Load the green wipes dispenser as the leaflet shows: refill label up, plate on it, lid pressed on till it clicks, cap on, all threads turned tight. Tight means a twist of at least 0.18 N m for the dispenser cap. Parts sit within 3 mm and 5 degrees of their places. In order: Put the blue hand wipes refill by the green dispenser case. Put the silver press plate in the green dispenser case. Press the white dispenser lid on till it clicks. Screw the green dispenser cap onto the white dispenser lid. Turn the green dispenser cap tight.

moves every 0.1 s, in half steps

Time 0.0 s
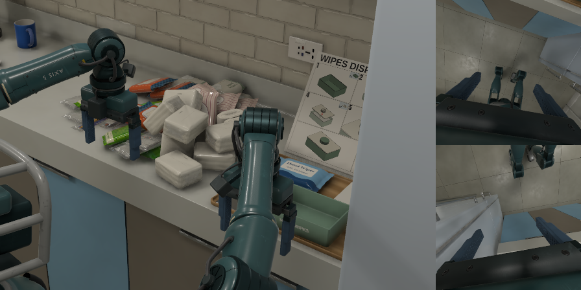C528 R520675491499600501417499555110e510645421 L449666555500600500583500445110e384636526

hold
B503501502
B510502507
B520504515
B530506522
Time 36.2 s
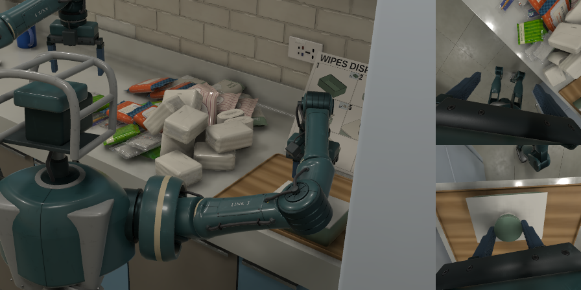C528 R556711591499600500410499543052e545674519 L412666655500600500599500489110e368636600

R502510504490500503500
R502512504488500505500
R502512502490500505500
R502512502
R500512500
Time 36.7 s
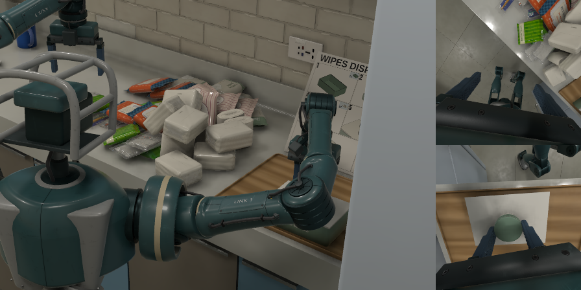C528 R557714592496600493409500543052e547675523 L412666655500600500599500489110e368636600

R498508496
R497504494
R500504496508502497500
R500508498515502492500
R500510500512500495500
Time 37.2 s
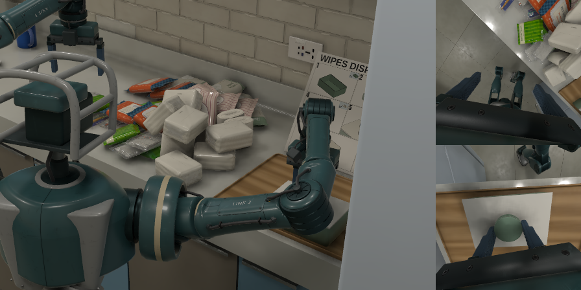C528 R557716591499600498410500543052e545675519 L412666655500600500599500489110e368636600

R500510502504502498500
R500508502500518500500
R500506502500538500500
R500506502500566500500e486474499
R500506502500590500500
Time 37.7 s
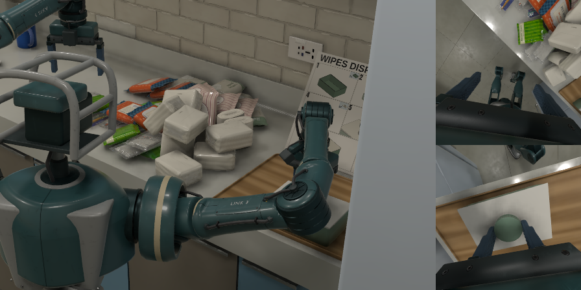C528 R557717591500600500426499567052e543673517 L412666655500600500599500489110e368636600

R500506502500602500500
R500504502500606500500
R500504502500606500500
R500504502500606500500e472454505
R500504502500608500500
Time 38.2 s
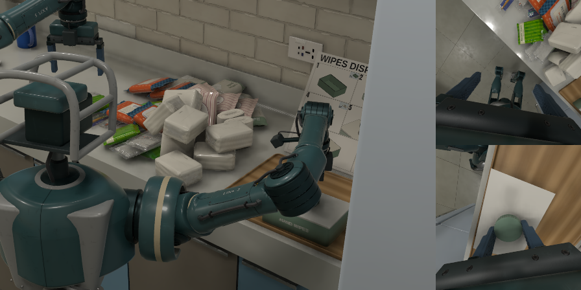C528 R557717591499600500514500599052e537662518 L412666655500600500599500489110e368636600

R500504502500608498500e484476506
R500504502500606500500e498498500
R500504502500606500500e498496502
R500504502500606500500e500498500
R500504502502606500500e504506500
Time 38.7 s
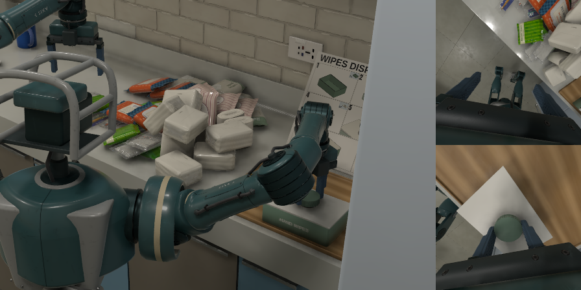C528 R557717591499600500591501541052e535659519 L412666655500600500599500489110e368636600

R500504504502604500500e498498500
R500504504500606500500e500498502
R500504504500608500500e504504500
R500504504502606500500e500500500
R500504502500606498500e500500500
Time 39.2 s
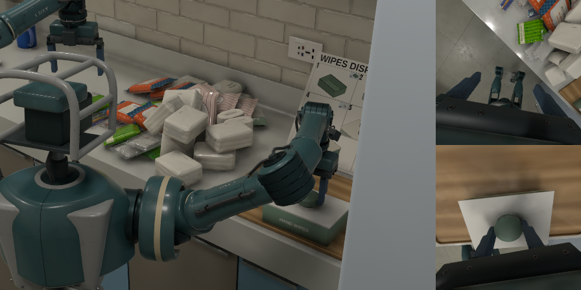C528 R557718591499600500584501446052e535659519 L412666655500600500599500489110e368636600

R500504502500606498500e502504500
R500504502502606498500e502502500
R500504502500606498500e502500500
R500504502500608500500e500500502
R500504502500606500500e500500502
